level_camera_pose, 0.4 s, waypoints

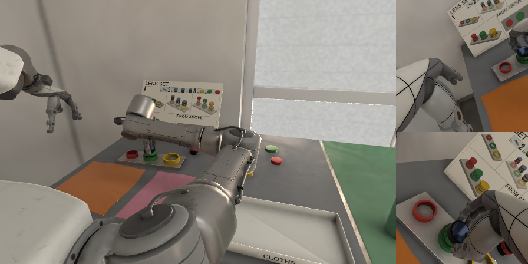R -203 421 812, -1 100 1, 3 -1 100, 38, tips 14 23 134, 26 78 136, 7 76 135, -12 46 60. L -457 265 718, 0 100 0, -15 0 -99, 104, tips 9 10 133, 26 -112 135, 6 -113 135, -11 -43 72. Base. Camera 1338, -1 40 92, 100 2 0
R449605453499600501503499600038t500500500i500500500m500500500r500500500 L386566429500600500485500401104t500500500i500500500m500500500r500500500 B500500500

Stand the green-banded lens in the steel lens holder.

R449606453499600501503499600040t500499500i500501500m500501500
